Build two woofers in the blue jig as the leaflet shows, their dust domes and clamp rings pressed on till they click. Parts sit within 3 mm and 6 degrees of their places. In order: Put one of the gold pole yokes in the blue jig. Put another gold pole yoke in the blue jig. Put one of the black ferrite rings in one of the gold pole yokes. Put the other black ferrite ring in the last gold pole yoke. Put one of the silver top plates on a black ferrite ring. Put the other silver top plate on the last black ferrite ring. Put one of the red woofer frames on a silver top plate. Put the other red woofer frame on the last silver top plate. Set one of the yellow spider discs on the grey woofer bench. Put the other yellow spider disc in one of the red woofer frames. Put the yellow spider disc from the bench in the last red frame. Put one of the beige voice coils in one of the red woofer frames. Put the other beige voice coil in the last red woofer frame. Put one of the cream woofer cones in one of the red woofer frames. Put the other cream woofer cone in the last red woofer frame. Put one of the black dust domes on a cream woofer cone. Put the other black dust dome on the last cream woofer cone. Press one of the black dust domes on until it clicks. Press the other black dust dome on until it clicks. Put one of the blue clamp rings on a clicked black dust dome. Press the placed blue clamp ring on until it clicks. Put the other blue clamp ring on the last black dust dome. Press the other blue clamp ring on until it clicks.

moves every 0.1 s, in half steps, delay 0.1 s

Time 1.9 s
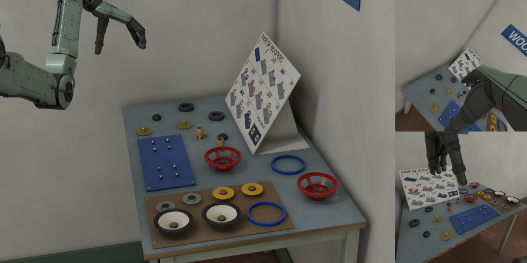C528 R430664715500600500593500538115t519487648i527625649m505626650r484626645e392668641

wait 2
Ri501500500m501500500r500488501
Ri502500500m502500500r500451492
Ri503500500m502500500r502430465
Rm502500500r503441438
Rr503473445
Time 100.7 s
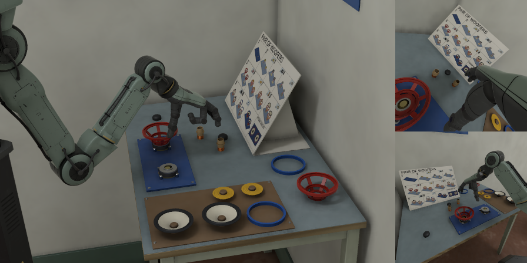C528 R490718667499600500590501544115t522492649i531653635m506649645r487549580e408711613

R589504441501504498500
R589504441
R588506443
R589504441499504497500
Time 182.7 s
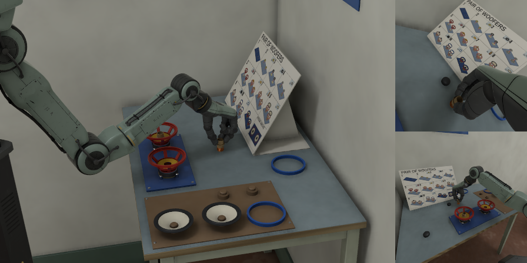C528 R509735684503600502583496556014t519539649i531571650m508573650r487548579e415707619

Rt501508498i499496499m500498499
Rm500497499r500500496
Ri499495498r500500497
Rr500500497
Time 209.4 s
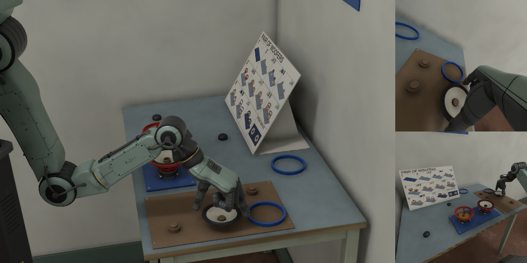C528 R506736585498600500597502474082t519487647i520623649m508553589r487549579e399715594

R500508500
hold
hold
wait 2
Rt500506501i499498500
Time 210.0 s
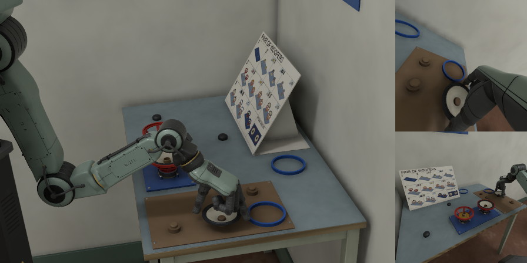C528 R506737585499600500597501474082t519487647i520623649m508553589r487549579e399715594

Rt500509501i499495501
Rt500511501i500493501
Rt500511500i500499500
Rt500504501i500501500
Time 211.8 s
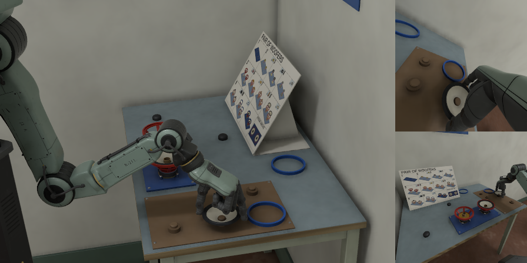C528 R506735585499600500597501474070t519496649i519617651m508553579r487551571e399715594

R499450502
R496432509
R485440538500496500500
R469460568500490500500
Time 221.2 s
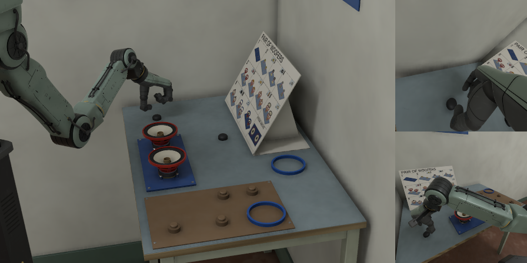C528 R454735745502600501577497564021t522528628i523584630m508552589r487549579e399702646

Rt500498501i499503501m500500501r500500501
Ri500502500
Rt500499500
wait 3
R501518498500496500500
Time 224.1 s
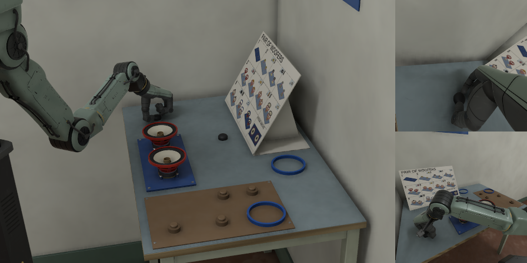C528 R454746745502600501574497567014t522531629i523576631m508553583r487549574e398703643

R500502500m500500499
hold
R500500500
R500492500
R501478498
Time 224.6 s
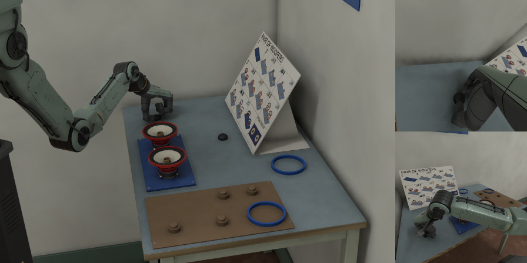C528 R454746745502600501574497567014t522531629i523576631m508553583r487550573e398703643

R501452496
R501434488
R505438460
R509454429500498500500
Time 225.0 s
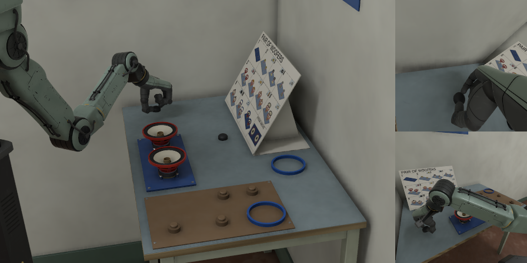C528 R455732739503600502574497567014t522531629i523576631m508553583r487550573e399704642

R512468410
R513474403499498502500
R512478402499496502500
R512478402
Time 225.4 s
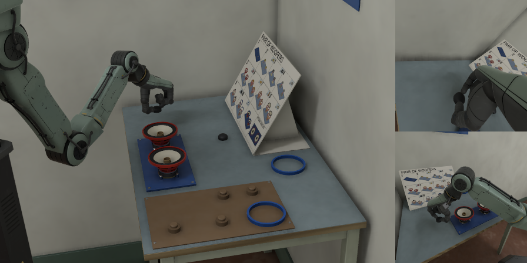C528 R457727720502600503572496569014t522531629i523576631m508553583r487550573e397710629

R513478401497498501500
R515478402497498501500
R513480403499498502500
R511484411499498502500
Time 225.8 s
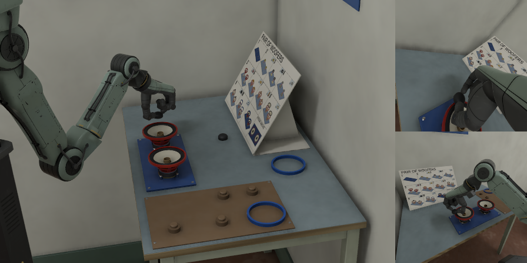C528 R460721697502600503571496570014t522531629i523576631m508553583r487550573e395714618

R507504438497498501500
R505524467
R503528488
R501518498
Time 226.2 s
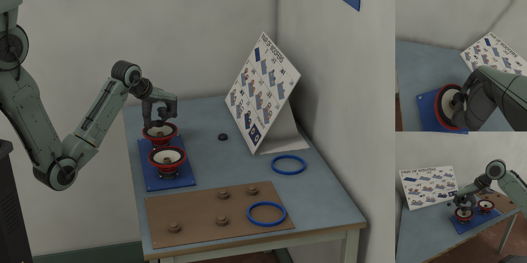C528 R461725690502600502571497571014t523531629i523576631m508553583r487550573e392715612

R500508500
hold
hold
R500502500
hold
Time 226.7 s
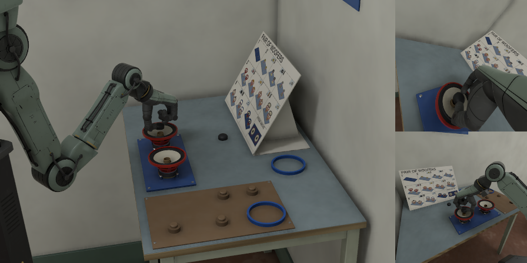C528 R461726690502600502571497571014t523531629i523576631m508553583r487550573e392715612

hold
hold
R500502500498500496500
R497504501496500492500i501497498
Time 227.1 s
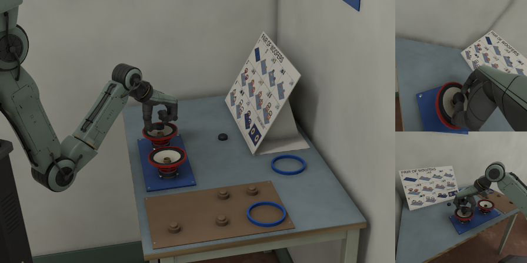C528 R461726690503600501571497571014t523531629i523576631m508553583r487550573e391715611

R496504502495498489500
R497504501495498489500
R497506501495500489500
R496508502495500489500
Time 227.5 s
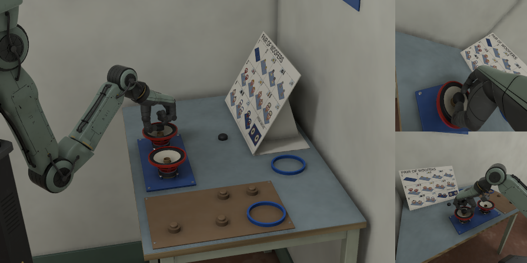C528 R461727690511599497570494571014t523531629i524576631m508553583r487550573e389716610

R497508501494500491500
R497506501494500491500
R499506502495500489500
R499506502495500489500
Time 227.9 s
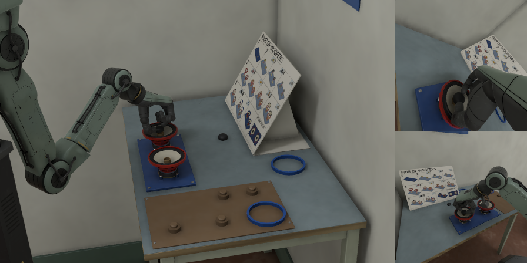C528 R461729690519598492569492572014t523531629i524576631m508553583r487550573e387716609

R497506501
R498506499
R501504498
R504502498
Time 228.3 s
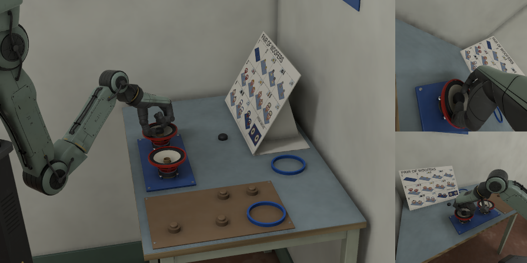C528 R461730690521597491569491572014t523531629i524576631m508553583r487550573e386716609

R504500498502500504500
R501500498504500505500
R501500498503500502500
hold
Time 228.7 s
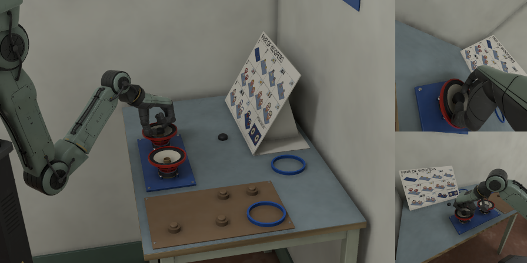C528 R461730690519598493569492571014t523531629i524576631m508553583r487550573e387716609

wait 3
Ri500499499
Rt501500500i500499500
Rt500499500i500501500
hold
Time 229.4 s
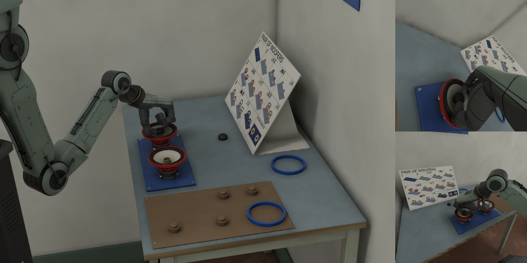C528 R461730690519598493569492572015t523531629i524577631m508553583r487550573e387716609

Rt500498500i500502500
Rt500498500i500502500
Rt500496500i500503500
hold
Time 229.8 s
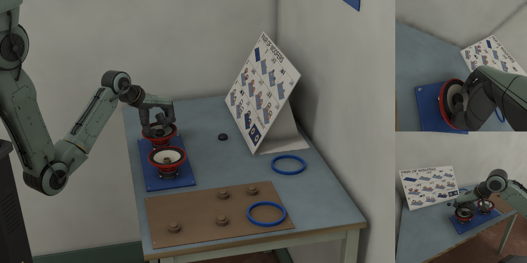C528 R461730690519598493569492572018t523529629i524579631m508553583r487550573e387716609

hold
Rt500499500
hold
hold
R500480500t500495500i499506500m500500502r500499502
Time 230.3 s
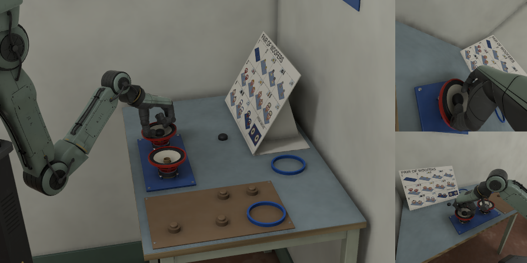C528 R461730690519598493569492572021t523526628i524581631m508553583r487550573e387716609

R503462502t499495500m500500504r500499504
R526458508502496504500t500498500m500500505r500499505
R553466514503494507500t499502500m500500504
R579492519502492508500t500503500m500500503r500500502
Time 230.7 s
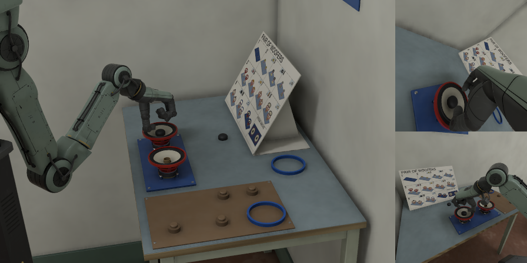C528 R465723691517598495568492573028t522522629i523586631m508552587r487548578e393714615

R594516524502490508500r500500501
R601526526504490508500t500501500r500500501
R599528525506490509500
R599528525504490508500
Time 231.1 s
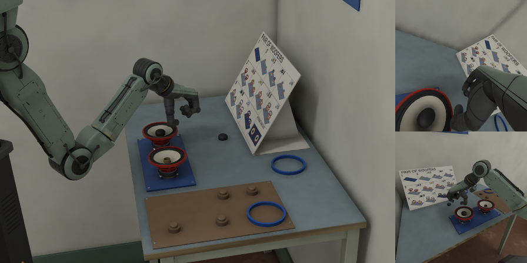C528 R488727697509600498562496578025t522525629i523587631m508552589r487548579e408709622

R598528526504490508500
R593528526504490508500
R588528522506492506500
R564532516505494503500
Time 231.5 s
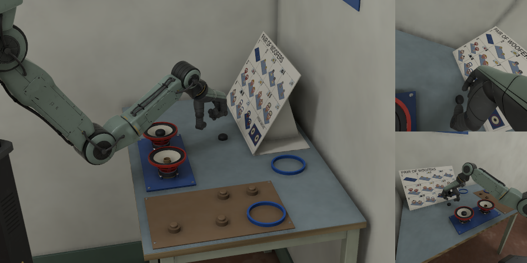C528 R506732702503600500557498582025t522525629i523587631m508552589r487548579e425699628

R535538509
R512534503
R502524501501500498500
hold
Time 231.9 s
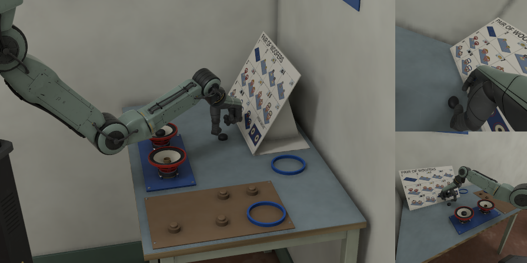C528 R513739704502600502555498583025t522525629i523587631m508552589r487548579e428697629

R500504500
R500502500
hold
hold
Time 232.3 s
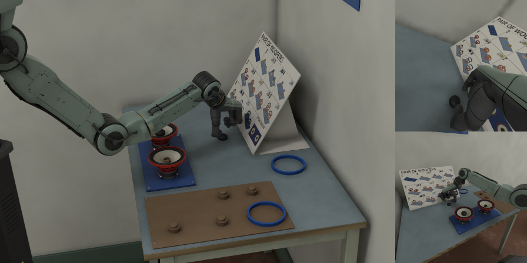C528 R513740704502600502555497583025t522525629i523587631m508552589r487548579e428698629

hold
hold
R499516502
R497530501
R498528499
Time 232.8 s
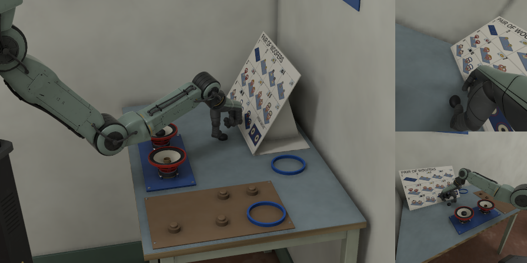C528 R513744704502600502555497583025t522525629i523587631m508552589r487548579e427698628

R500518500
R500510500
hold
hold
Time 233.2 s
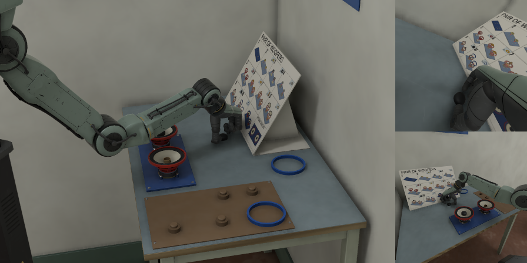C528 R513746704502600502555497583025t522525629i523587631m508552589r487548579e427698628

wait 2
Rt500503500i500496500
Rt500507500i500493500
Rt500510500i501490500
Rt500510500i501490500
Rt500507500i500495500
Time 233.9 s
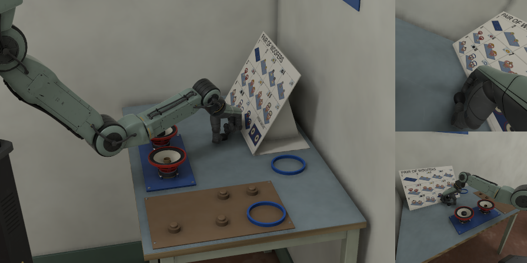C528 R513746704502600502555497583014t522532629i523579631m508552589r487548579e427698628

Rt500497499i500498498r500500499
Rm500500497r500500497
R500502500m500500496r500500496
Rt501502499i501497499
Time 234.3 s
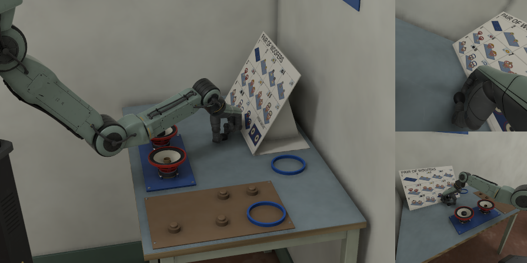C528 R513746704502600502555497583016t522530628i523577630m508552587r487548577e427698628

Ri500497500m500500497r500501497
Rm500500497
R500494500t500501500
R500486500
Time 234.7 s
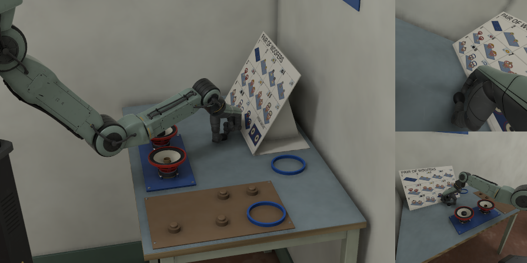C528 R513746704502600502555497583014t523531628i523577631m508553583r487549574e427698628

R496468495r500500499
R488446485
R474444466500504500500
R454460443499506502500
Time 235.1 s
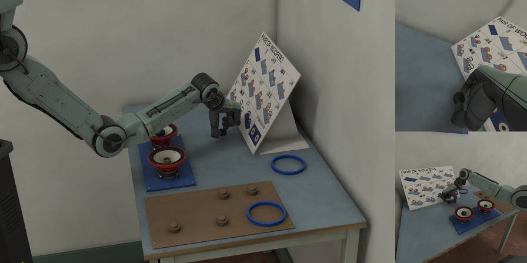C528 R510736700502600502556497583014t523531629i523577631m508552583r487549573e425700626

R440476427499508502500
R438478420499508502500
R438478420499508502500
R438478420499508502500
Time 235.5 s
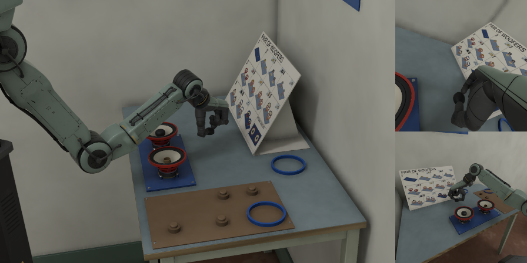C528 R498731685503600502560496580014t523531629i523577631m508552583r487549573e412709616

R438480420499508502500
R436478422499508502500
R438478420498508503500
R439478422498508503500
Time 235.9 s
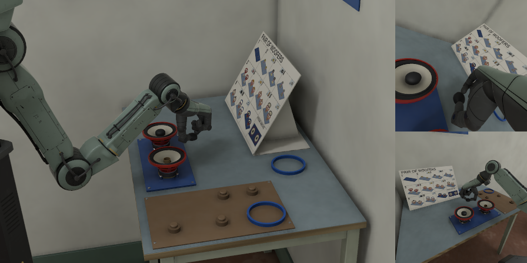C528 R483725666503600503566496575014t523531629i523577631m508552583r487549573e399715607

R439480422499508502500
R438480423499506502500
R450492438498506503500
R470514461
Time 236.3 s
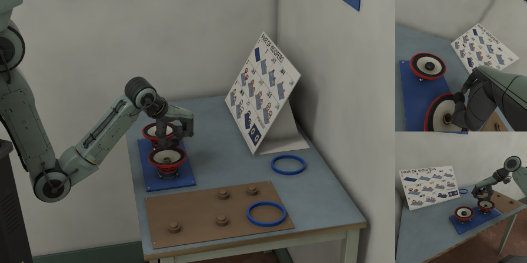C528 R470721650503600503570496571014t523531629i523577631m508552583r487549573e387717600

R486528481
R494524494
R498514499
hold
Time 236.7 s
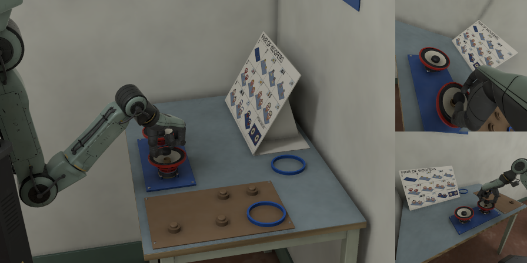C528 R468726648502600502570497571014t523531629i523577631m508552583r487549573e382717598

hold
hold
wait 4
R500502500498500496500
R499506502493500493500
